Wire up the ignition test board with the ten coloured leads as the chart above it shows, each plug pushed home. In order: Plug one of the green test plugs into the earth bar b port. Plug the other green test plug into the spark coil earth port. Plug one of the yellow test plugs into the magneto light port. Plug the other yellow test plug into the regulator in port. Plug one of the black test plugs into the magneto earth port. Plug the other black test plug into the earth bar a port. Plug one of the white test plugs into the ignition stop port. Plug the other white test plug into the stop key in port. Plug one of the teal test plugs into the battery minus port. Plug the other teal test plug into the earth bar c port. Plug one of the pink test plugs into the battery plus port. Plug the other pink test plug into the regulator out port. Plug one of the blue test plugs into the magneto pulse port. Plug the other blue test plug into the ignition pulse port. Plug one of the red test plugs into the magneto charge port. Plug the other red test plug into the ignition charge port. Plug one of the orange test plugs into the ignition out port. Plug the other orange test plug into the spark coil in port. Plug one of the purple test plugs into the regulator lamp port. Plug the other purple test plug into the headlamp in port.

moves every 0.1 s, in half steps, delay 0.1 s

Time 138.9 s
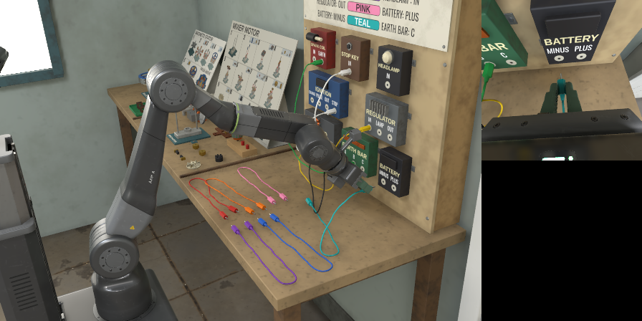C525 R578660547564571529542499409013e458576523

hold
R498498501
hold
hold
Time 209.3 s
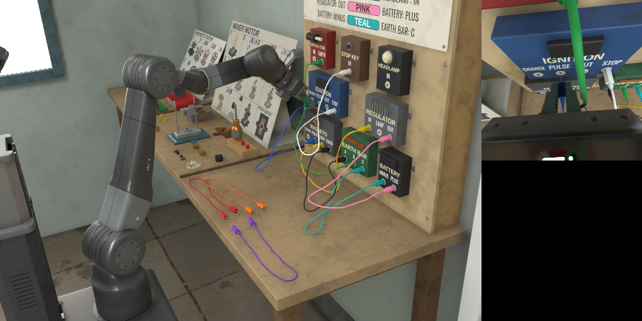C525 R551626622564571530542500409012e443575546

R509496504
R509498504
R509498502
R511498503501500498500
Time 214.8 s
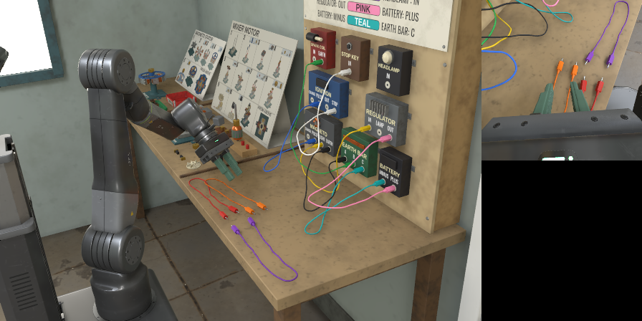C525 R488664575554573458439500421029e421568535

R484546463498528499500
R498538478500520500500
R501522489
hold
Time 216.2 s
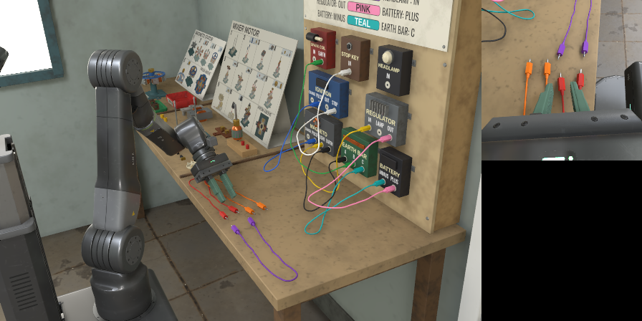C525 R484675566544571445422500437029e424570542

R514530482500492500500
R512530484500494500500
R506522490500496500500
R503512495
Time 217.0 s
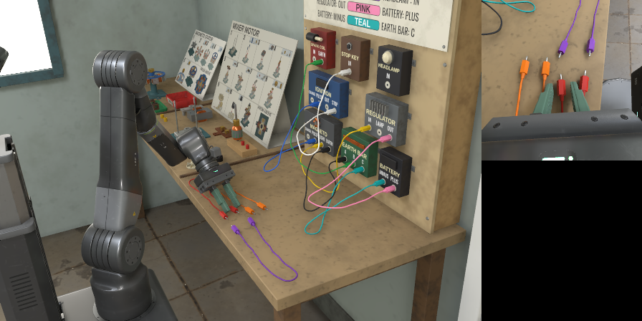C525 R486681563547570447425500434029e426571545

R499500498500500500500
R500500500
hold
hold
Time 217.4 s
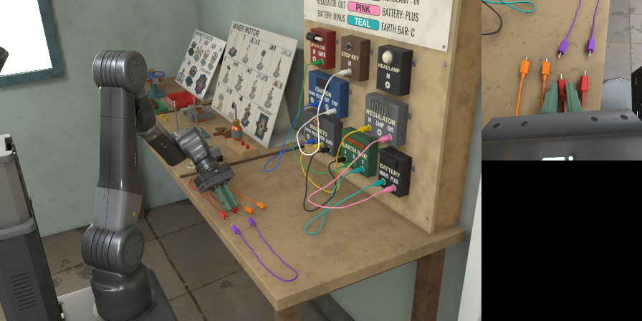C525 R486681563547571447425500434013e426571544

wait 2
R502472506500492500500
R501446520500480500500
R499434552500472500500
R498438585500466500500
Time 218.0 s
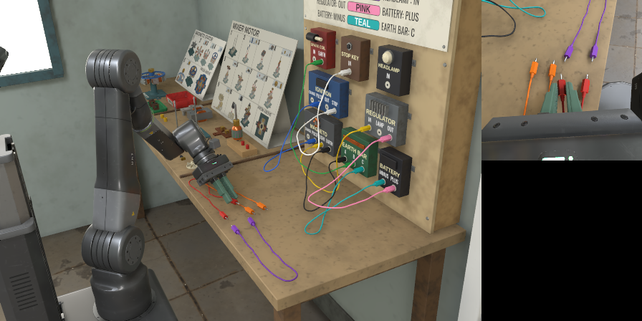C525 R486674567552571452432500427013e423569540

R500454608500466500500
R505472619500466500500
R516484622500462500500
R528486621502456499500
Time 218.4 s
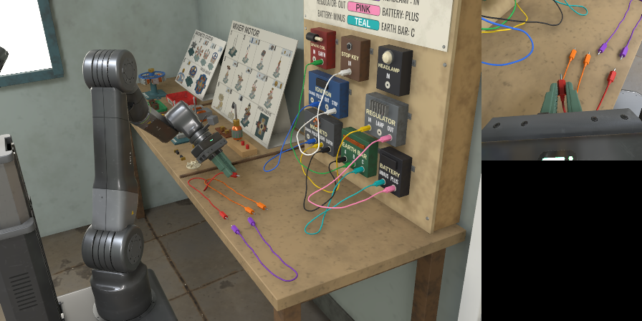C525 R487665591562571466453499412013e421570542

R540486620502452499500
R548486618502450499500
R554488612502448499500
R561488604502448499500
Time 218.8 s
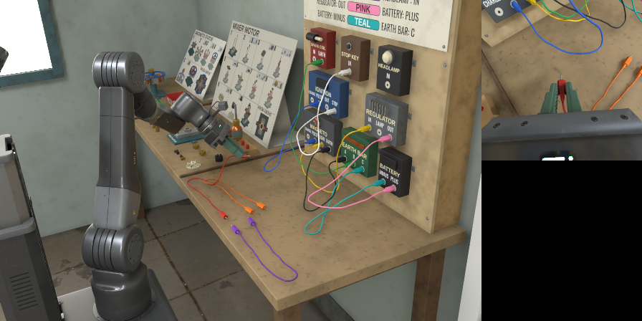C525 R496662618570571491487500401013e423573551

R576490592500450500500
R592490575500450500500
R607492546502456499500
R613492520502466499500
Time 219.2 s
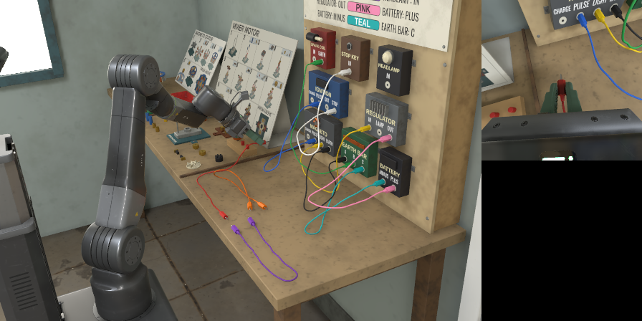C525 R514660637568571517525499403013e431577557

R603494500502476499500
R587496485502484499500
R565496481502490499500
R545498484500494500500
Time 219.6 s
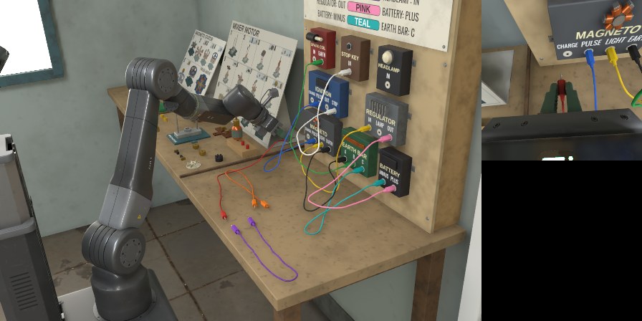C525 R534660637564571528540500409013e441580557

R522498490
hold
hold
R499498496
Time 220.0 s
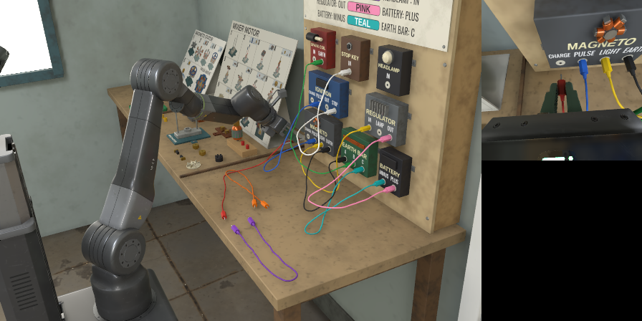C525 R539660635564571529542500409013e444581557

hold
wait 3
R497496497
hold
hold
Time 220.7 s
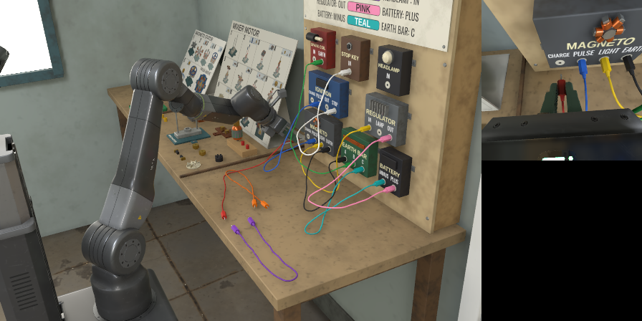C525 R539659635564571529542500409013e444580557

hold
R502498499
R506498500
R509498502
R509498504
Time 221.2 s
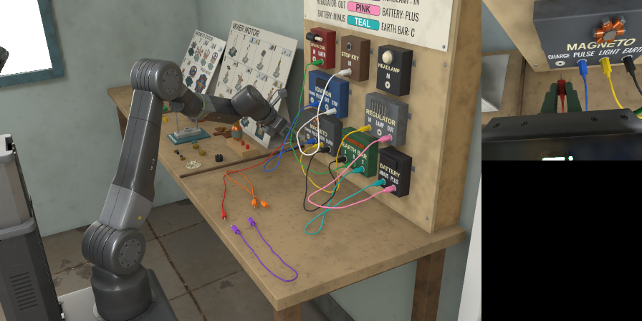C525 R539659635564571529542500409013e445581557

R509498502
R509498502502502499500
R509498502
R509498504
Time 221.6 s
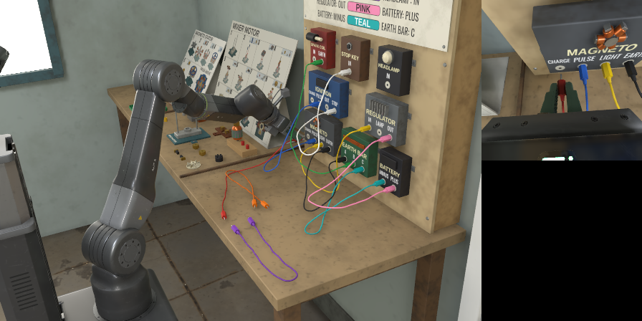C525 R542659636564571529541500409013e446582558

R509498504
R509498502
R509498502
R509498502
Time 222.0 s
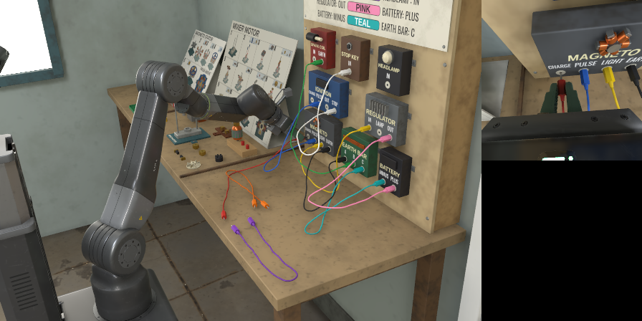C525 R544660637564571529541500409013e447583560

R511498501
R511498503
R514500505
R516500506501500498500
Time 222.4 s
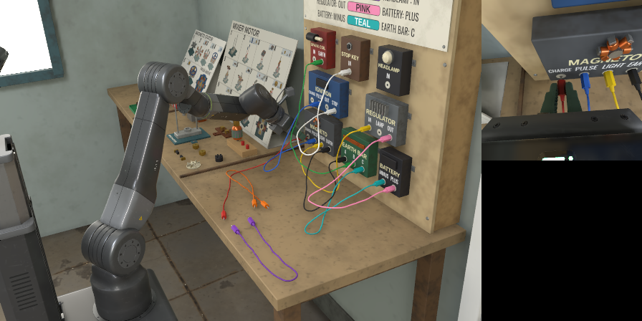C525 R545659638564571529541500409013e448584561

R516500504
R520500507
R523500508
R525500510503500495500
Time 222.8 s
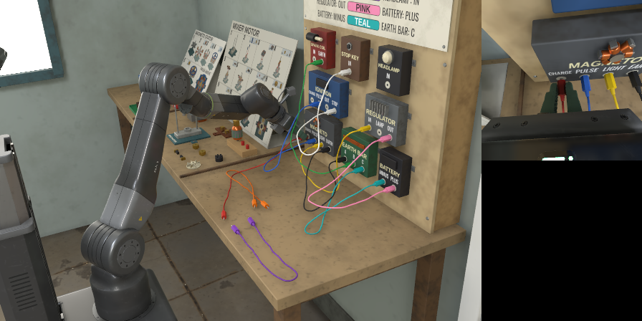C525 R546659639564571529541500409013e449585561

R527500509
R525500510
hold
hold
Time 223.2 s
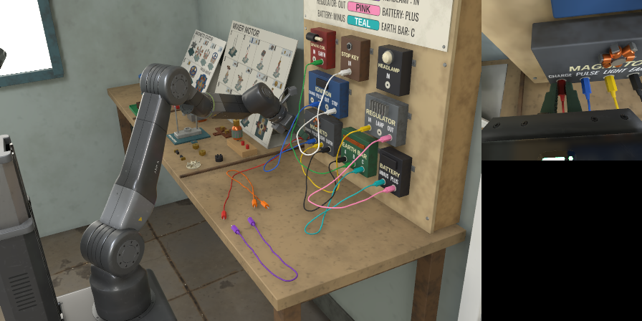C525 R547659639564572529541500409014e450586562

R514500505
R502500499501500498500
R499498496
R498498494501500498513
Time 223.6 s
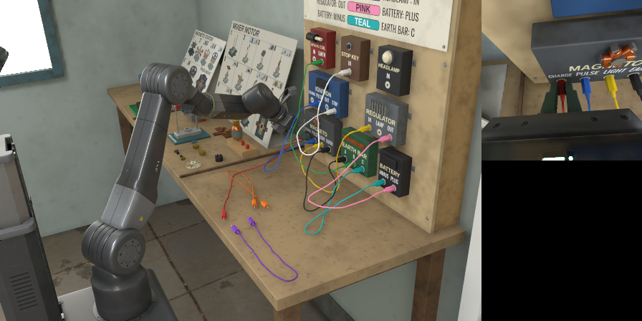C525 R547659639564571529541500409013e449585562

hold
R499498496
hold
hold
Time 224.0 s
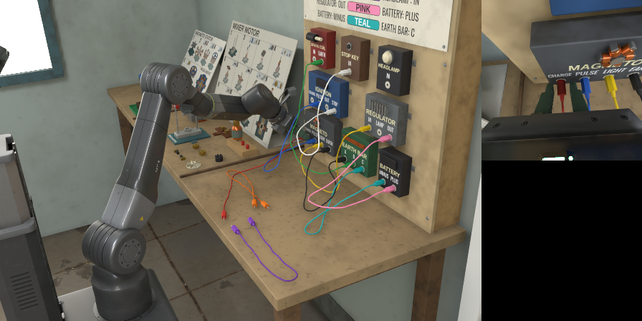C525 R547660639564571529541500409026e449585561

hold
R497496497
R488488493
R476476486
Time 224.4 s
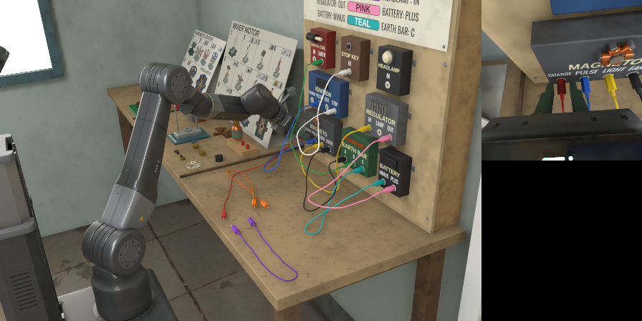C525 R547659639565571529541500409026e449584561

R457460478499498502500
R438450471498500507500
R418454456493506514500
R409466445491516521500
